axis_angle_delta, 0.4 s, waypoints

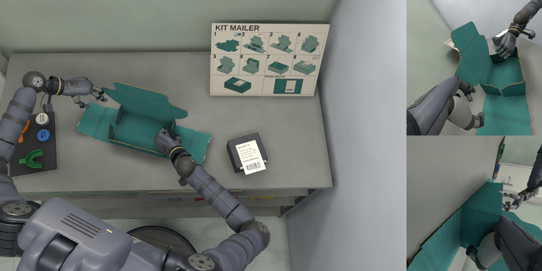R 546 15 34, 86 5 -51, -11 99 -7, 0, tips 21 36 105, 19 49 108, 7 45 63, -10 42 56, -22 42 50. L 558 308 104, 1 -25 -97, -55 81 -21, 43, tips 17 -18 123, 18 -88 128, 5 -65 117, -10 -40 66, -22 -39 60. Base. Camera 80 -228 1314, 35 9 -93, 26 -96 1

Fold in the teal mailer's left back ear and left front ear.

right position: 0.3 -0.3 -1.3; rotation: -0.17 -0.98 -0.03 2.1; thumb: -0.1 1.8 -1.1; index: 0.5 -2.0 -1.8; middle: 0.0 -0.1 0.0; ring: 0.0 -0.1 0.0; little: 0.1 0.0 0.0
left position: 0.2 0.0 -0.2; rotation: -0.10 0.99 -0.04 0.2; gripper: 9.6; thumb: -0.2 3.0 0.0; index: 0.7 -1.8 -0.4; middle: 0.2 -5.0 0.7; ring: 0.0 0.0 0.0; little: 0.1 0.0 -0.1
base: 0.0 0.0 0.0
